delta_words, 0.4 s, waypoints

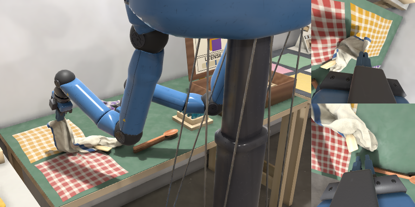R -157 785 1412, -28 96 7, 50 8 86, 15. L -402 708 1397, -28 88 38, -52 -47 72, 2. Base. Camera 1678, 0 42 91, 100 1 0

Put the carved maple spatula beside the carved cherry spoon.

R left 42 down 18 near 11 tipaway 1 ccw 4 tipright 6 close 10 L right 0 open 1 B500500500
